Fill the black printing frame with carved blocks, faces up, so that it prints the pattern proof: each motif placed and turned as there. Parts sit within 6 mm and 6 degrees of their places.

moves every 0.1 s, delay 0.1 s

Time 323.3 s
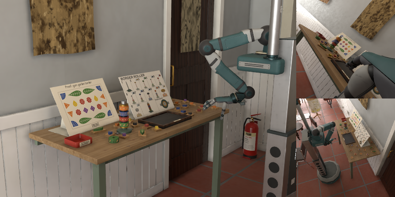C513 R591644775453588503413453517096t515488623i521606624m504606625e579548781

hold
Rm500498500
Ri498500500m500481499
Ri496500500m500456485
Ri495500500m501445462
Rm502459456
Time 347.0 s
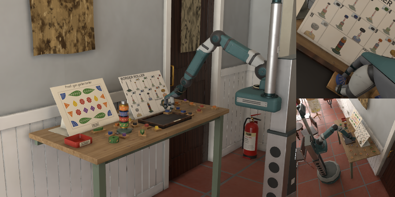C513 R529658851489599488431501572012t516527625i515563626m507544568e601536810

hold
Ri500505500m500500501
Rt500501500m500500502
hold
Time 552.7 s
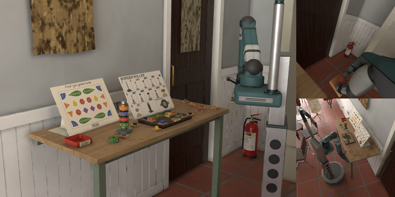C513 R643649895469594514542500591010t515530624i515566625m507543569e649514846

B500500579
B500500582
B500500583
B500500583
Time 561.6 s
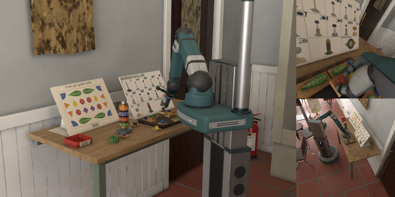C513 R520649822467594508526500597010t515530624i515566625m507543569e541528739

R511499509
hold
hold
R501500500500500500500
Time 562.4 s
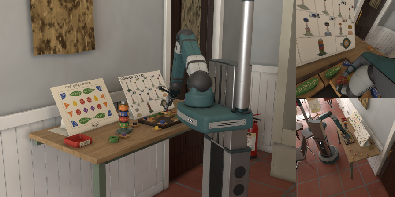C513 R523651825466593511530500595010t515530624i515566625m507543569e543531742

R498513498
R499512500
R500509501
R500507502
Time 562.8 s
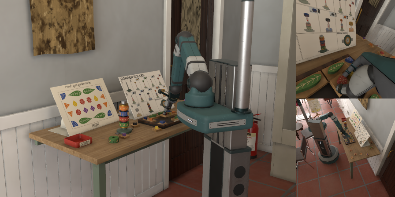C513 R522656824465593511530500595010t515530624i515566625m507543569e542534743

R500505504
R500504503
R500503502
hold
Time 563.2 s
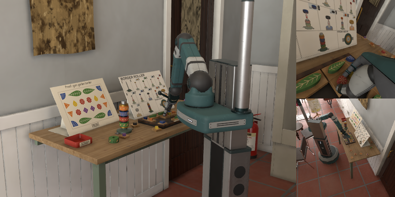C513 R522658826465593511530500595010t515529624i515566625m507543569e542536745

Rt500505499
hold
hold
Rt500502500i500499500
Rt500499500i500499500
Rt500498500i500502500
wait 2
Ri500499500
R500496500i500499500
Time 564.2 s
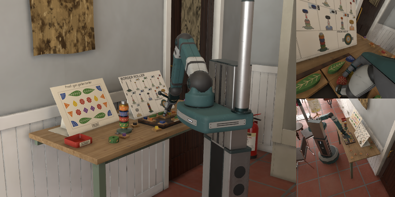C513 R522658826465593511530500595013t516527624i515568625m507543569e542536745

R500488500
R496482492500497498500
R490482478500490494500t500498500m500500501
R485486464501484489500i500501500m500500502
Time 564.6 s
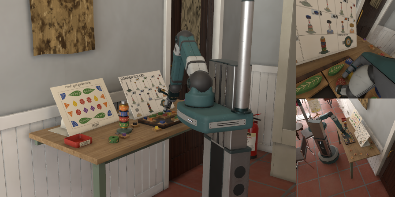C513 R521652822468594509524499597013t515527624i515567625m507543569e542530741

R481492454501479487500
R481497448501477486500i500501500m500500502
R482499446501476485500m500500502
R483500445502475485500i500501500m499500502
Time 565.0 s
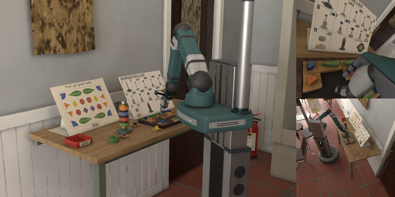C513 R515650803484599504495495600015t515525624i515568625m507543571e538523734

R485500444502474485500m499500502
R487500446502475486500m500500502
R490500451502477487500
R493501461501482490500
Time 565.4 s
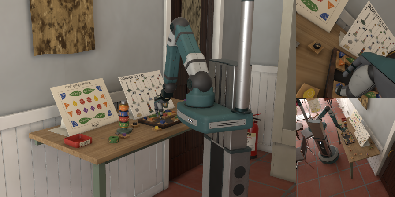C513 R510650777507600507454497589016t515525624i516569625m506543573e533514724

R495501471501487493500m500501501
R497500483501492496500
R498500493
hold
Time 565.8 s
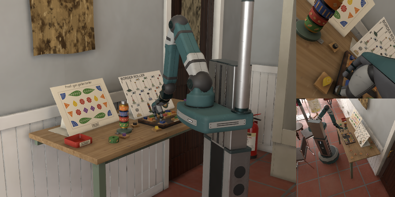C513 R509650769512599510442499582016t515525624i516569625m506544574e532513721

R499501499499500500500
hold
R499502499500499500500t500487500i500512500
R497507497500498500500
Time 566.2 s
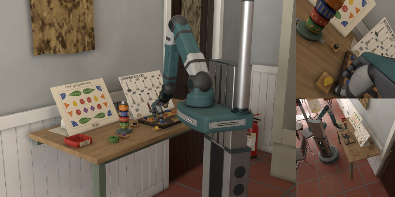C513 R509650769513599509442500582017t515525624i516569625m506544574e532513721

R495512495500498500500
R494516494500498500500
R495517495500498500500
R497516497
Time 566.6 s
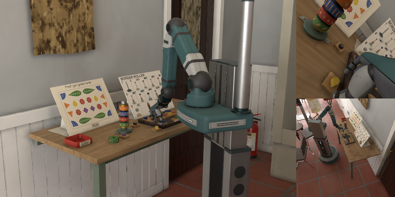C513 R507657767513599510439500580035t515513624i515581625m506544574e528518726

R499513498500499500500
R499511499
R499509500
R500508500
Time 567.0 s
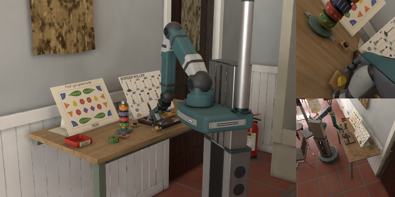C513 R506662767513599510439500579035t515512624i515581625m506544574e526522729

R500507500
R500505500
R500503500
hold
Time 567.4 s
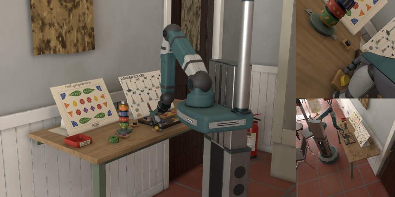C513 R506664767513599510439500579035t515512624i515581625m506544574e525524731

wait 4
R500500499
hold
hold
hold
Rt500506500i500495500
hold
Rt500506500i500495500
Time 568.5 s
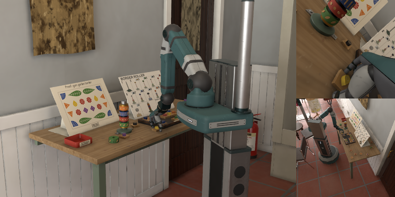C513 R506664766513599510439500579033t515513624i515580625m506544574e525524731

Rt500504500i500496500
Rt500503500i500496500
Rt500499500i500501500
Rt500503500i500497500m500500499
Rt500506499i500494499m500500497
R500497500
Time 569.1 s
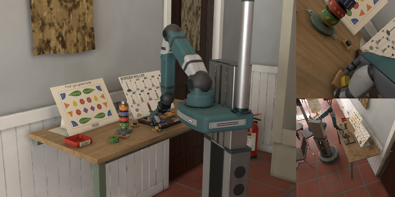C513 R506664766513599510439500579026t515518624i515575625m506544574e525524731

R500491500t500507499i500493499m500500497
R500483500m500500497
R500477500m500500497
R500476500m500500497
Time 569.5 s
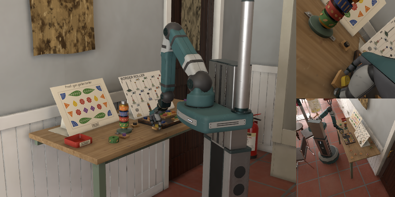C513 R506659766513599510439500579024t515520624i515574625m507544570e527518726

R500480500m500500497
R500488500
Rm500500497
hold
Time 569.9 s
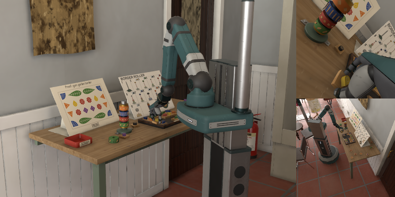C513 R506652766513599510439500579024t515519624i515574625m507544566e529514722

hold
R500499500 B500500503
B500500513
B500500528
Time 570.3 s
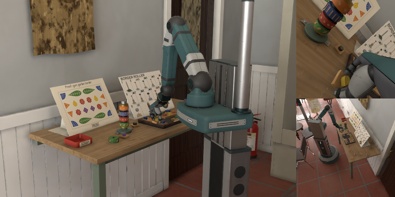C513 R506652766513599510439500579024t515519624i515574625m507544564e529514722

R499500500 B500500542
B500500554
B500500563
R500500499 B500500569
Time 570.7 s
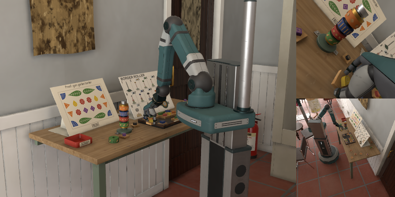C513 R494652757511599512428500569024t515519624i515574625m507544564e522514714

B500500571
B500500571
B500500568
B500500562
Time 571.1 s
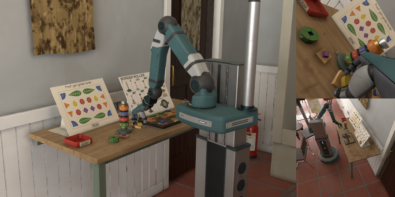C513 R478652739508599514415500552024t515519624i515574625m507544564e515514704

B500500553
B500500542
B500500528
R500500501 B500500513
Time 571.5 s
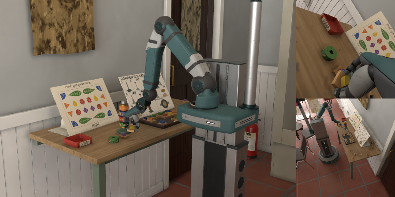C513 R471652726506599515408500540024t515519624i515574625m507544564e512514698

B498500503
B494500500
B488500499
B481500499
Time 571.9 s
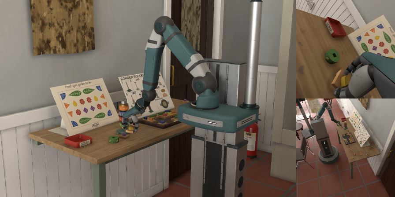C513 R470652725506599515407500538024t515519624i515574625m507544564e513514698

B475500499
Rt499506499i502494499 B470500500
B465500500
B459500500
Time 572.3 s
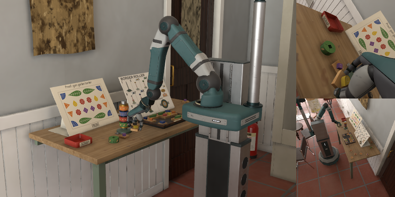C513 R478652734506599515407500538024t515519624i515574625m507544564e522514708

B454500500
B450500500
B446500500
B442500500
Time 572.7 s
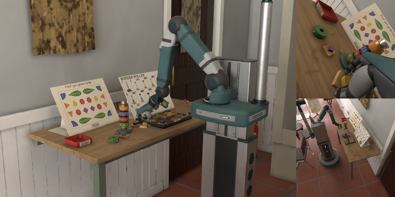C513 R490652747506599515407500538024t514519624i516574625m507544564e532514720

B438500500
B435500500
Rt502507499i500494499 B433500499
B431500499
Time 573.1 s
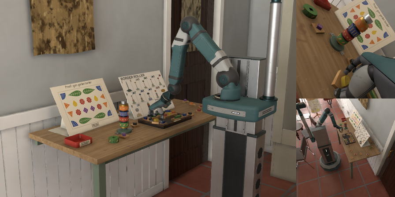C513 R510652770506599515407500538024t514519624i516574625m507544564e555514746

B428500500
B428500500
B427500500
B427500500
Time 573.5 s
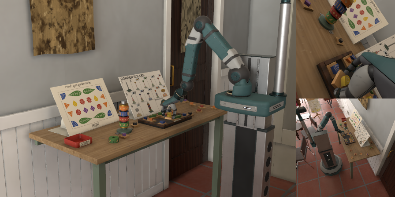C513 R531652794506599515407500538024t515520624i516574625m507544564e576514769

B427500500
B428500500
B430500500
B432500500
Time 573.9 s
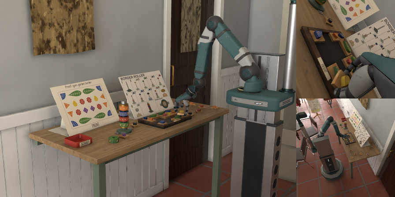C513 R553652818506599515407500538024t515520624i516574625m507544564e597514793

B434500500
B436500500
B440500500
B443500500
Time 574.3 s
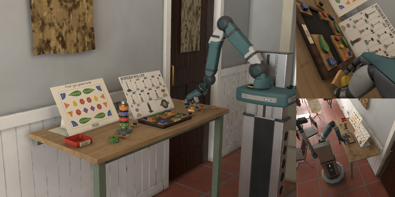C513 R572652839506599515407500538024t515520624i516574625m507544564e616514814

B447500500
B452500500
B457500499
B462500499
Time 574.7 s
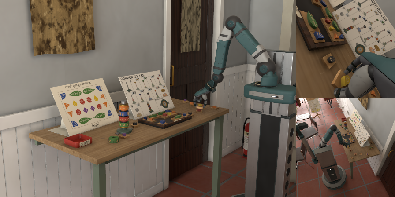C513 R585652854506599515407500538024t515520624i516574625m507544564e627514827

B467500500
B472500500
B478500500
B484500500
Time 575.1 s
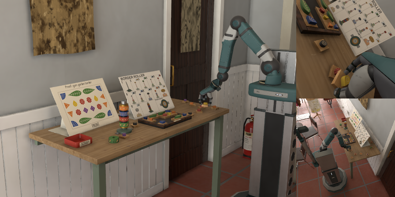C513 R595652866506599515408500538024t515520624i516574625m507544564e637514838

B490500500
B495500500
hold
hold
